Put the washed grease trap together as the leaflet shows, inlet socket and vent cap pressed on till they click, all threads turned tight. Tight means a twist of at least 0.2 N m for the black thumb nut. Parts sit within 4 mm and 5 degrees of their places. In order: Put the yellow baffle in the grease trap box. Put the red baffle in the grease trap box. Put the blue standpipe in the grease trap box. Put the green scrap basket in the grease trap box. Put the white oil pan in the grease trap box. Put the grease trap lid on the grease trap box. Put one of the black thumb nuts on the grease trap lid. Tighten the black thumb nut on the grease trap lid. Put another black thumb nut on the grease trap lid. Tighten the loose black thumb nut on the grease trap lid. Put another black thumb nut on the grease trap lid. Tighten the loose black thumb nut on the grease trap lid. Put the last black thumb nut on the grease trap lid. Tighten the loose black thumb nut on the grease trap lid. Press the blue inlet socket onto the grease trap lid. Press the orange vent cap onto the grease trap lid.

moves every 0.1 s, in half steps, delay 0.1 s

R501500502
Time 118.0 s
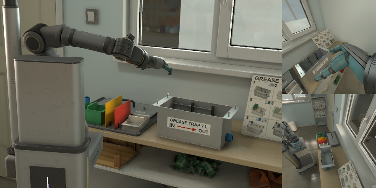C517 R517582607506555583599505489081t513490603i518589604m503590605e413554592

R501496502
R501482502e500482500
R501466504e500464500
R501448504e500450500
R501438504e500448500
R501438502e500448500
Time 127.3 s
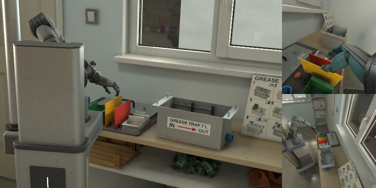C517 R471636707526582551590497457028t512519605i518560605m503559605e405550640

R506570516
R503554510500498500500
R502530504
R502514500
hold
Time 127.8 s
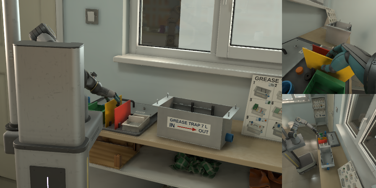C517 R472650711526582551591497459028t512519605i518560605m503559605e403561648

Rt500504500i500497500m500497500
Rt500506500i500495500m500494500
Rt500506500
Rt500505500i500495500m500494500
Rt500505500i500495500m500494500
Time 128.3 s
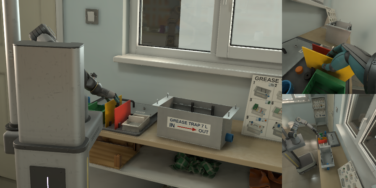C517 R472650711526582551591497459019t512524605i518556605m504555606e403561648

Rt500505500i500495500m500494500
Rt500505500i500495500m500494500
Rt500505500i500495500m500494500
Rt500505500i500495500m500494500
Rt500504500i500494500m500497500
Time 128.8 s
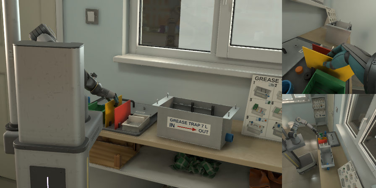C517 R472650711526582551591497459004t513531605i518549605m503546606e403561648

Rt500502499m500498499
Rt501507498i500498499m500497498
Rt501510497i500497498m500496498
Rt501510497
Rt501510497i499496498m500495498
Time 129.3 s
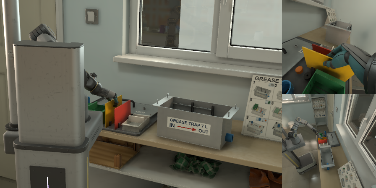C517 R472650711526582551591497459000t513532605i518545606m503545606e403561648

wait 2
R502474500
R502444500
R502408500
R500386500
R502370500
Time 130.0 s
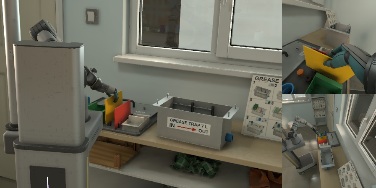C517 R472642711526582551591497459000t512533605i517545605m503545606e404555645

R504366500
R508366499500498498500
R512372497498494496500
R520392494495482488500
R527414491492472483500t500509497
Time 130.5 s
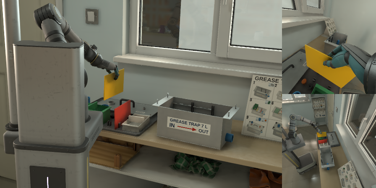C517 R472613711526582551592496460000t513533605i517546605m503544606e413538631

R529438489490464477500
R529454489490462477500e522476456
R533468489490460477500e520482460
R537476488490460477500e521484464
R541480486490462477500e523486466
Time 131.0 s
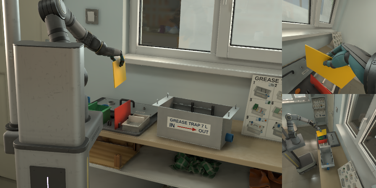C517 R478598708525582552597479486000t513533605i517546605m503544606e420531619

R543484486490462477500
R553488483490462477500
R564492478492464479500
R587502467495476488500e522494498
R606514457498490500500e583482488
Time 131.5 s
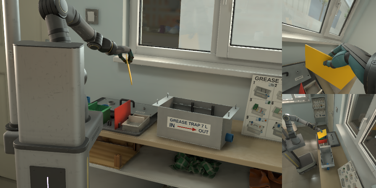C517 R489595705524582552591463517000t513533605i517546605m503544606e421529614

R622522452501500506500t499509497
R628524451503502508500
R628524453503504508500
R628524455503504510500
R626526455503506510500e626532449
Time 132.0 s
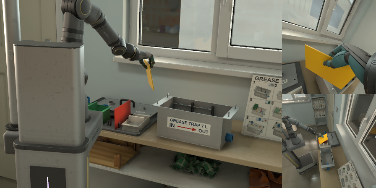C517 R514599694520582553592465520000t512533605i517546605m503544606e447527607

R622526454505508512500e603536460
R610524457506518516500e572530481
R595520464506528522500
R576514472507534525500
R564510478507536525500
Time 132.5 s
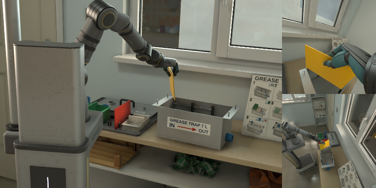C517 R540605684516582554597476509000t512533605i517546605m503544606e468533600

R560508478507538525500
R560510478506536523500
R554510481506532521500
R546510481504524518500
R527506489503514512500
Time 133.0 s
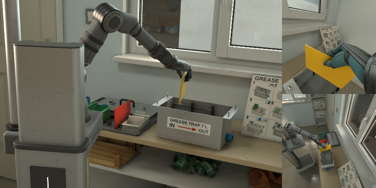C517 R554608678515582555598495481000t512533605i517546605m503544606e473536604

R514502495
hold
R500498502500502498500
R500498502
hold
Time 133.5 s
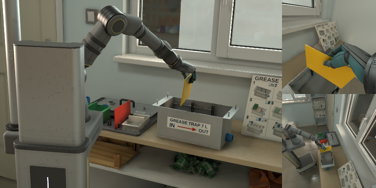C517 R558609677514582555597500475000t512533605i517546605m503544606e476538604

hold
hold
hold
Rt498508497m501495497
R496500502
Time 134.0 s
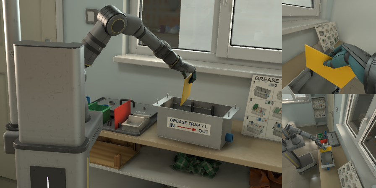C517 R558608677515582555597500474000t512533605i517546605m503544606e476538604

hold
hold
hold
R500498500
hold
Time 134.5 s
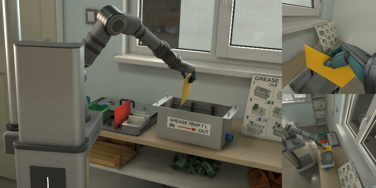C517 R557609677515582555597500474000t512532605i517546605m503544606e476538604

R500502500500498498500e505504493
R500510502497492494500e506504497
R500516502497488490500
R500518504497488488500
R498522504497490488500
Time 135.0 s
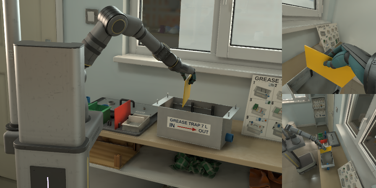C517 R558610677516582555598495479000t512532605i517546605m503544606e476538604

R498526502
R498522500500502498500
R500514500500510500500
R498504502500518500500t500509497
R498500502498526500500
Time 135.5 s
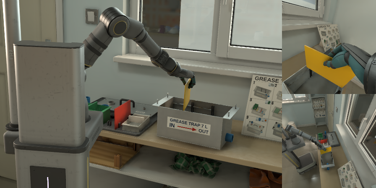C517 R558615677519582554597492479000t512532605i517546605m503544606e478540605

R498498502500528500500
R498500502500526500500
R498500502500518500500
hold
hold
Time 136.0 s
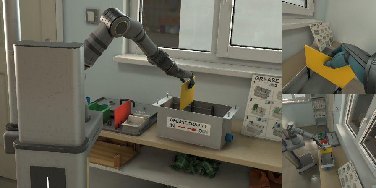C517 R558615677528582549592492462000t512533605i517546605m503544606e478540609

hold
R500504500498504498500
R500508500498506498500
R500514502
R500518502
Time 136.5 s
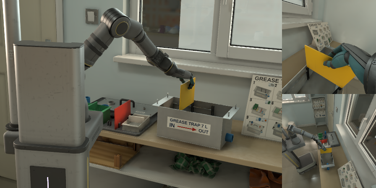C517 R558616677530583548591491460000t512533605i517546605m503544606e479541609

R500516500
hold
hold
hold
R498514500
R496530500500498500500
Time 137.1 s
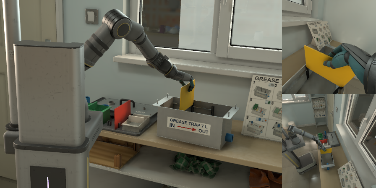C517 R558619677530583548591491459000t512533605i517546605m503544606e480542610

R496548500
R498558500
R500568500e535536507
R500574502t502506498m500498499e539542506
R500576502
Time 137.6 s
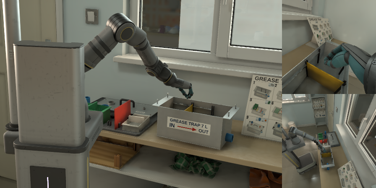C517 R557629677530583548591491460000t511536604i517544605m503542605e484546612

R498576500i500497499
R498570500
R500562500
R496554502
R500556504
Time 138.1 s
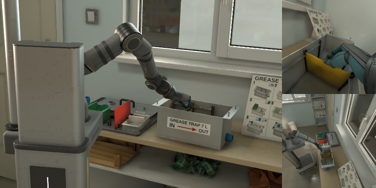C517 R557642677531582548591490460000t516538603i518546605m503545606e491554613

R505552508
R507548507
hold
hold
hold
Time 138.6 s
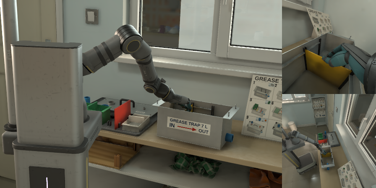C517 R556644676532581549591489460000t527541601i518548606m503546606e492556614

hold
R502518504t488508498i499487495m501490496
R498502502t495506498i499490496m501492497
R498498500t497502500i500497499m500498499
Rt500500499i500501500m500501499
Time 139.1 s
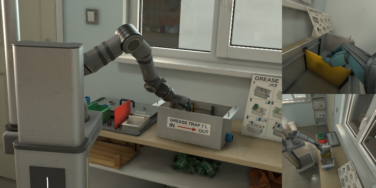C517 R556644676531582549591490460000t527541601i517547606m503546607e491555613

Rt501499499i500502500m500502499
Rt500498500i500502500m500502500
Rt500497500i500503500m500503500
R500500502500500500500t497491502i500506500m500507500
Rt492482503i500507499m500509499
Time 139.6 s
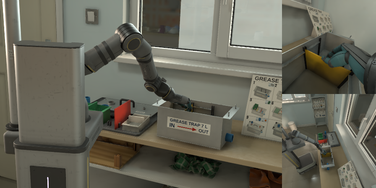C517 R556644676530583548591491460000t528539600i517551606m503550606e491554613

Rt487481503
Rt489490503m501503500
R498498500t493497501
R498486498m501500500e497494490
R498472496
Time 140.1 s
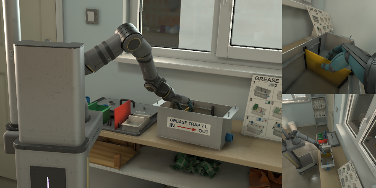C517 R556644676530582548591491460023t514522604i517557605m504557606e491554614

R497458494t499500500i500499500
R498450496
R496450496
R498456496
R498470496
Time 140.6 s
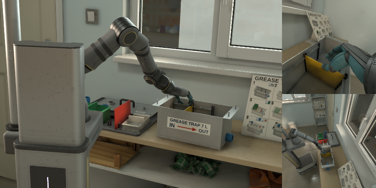C517 R555635675530582548591490460022t513522604i517556605m504557606e487549611

hold
hold
R500500502
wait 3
R486482505504506502500t500497500i500503500m500503499
R469466511508512503500
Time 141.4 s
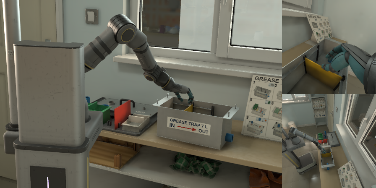C517 R555632675530582548591491460022t513522604i517556605m504557605e485546611

R442458524515520505500m500502500
R421466534521524508500e469474507
R411476555525522512500e477484514
R408484569528516515500e486492519
R405490580524508518500e490498523
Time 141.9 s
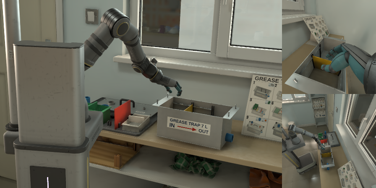C517 R541624683533576555584502446028t513519604i517559605m504560605e479541612

R401494578520504522500
R396496569514502525500
R391494561509500527500
R384496550503502526500
R380498542496502520500e488500523
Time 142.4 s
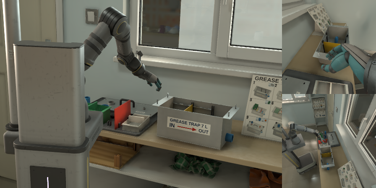C517 R518623699522573564580524445028t513519604i517559605m504560605e476540617

R379504532489500511500e487504533
R382510526484496502500e486508544
R393518517483488488500e481508550
R408526507482482478500
R427538497481478472500
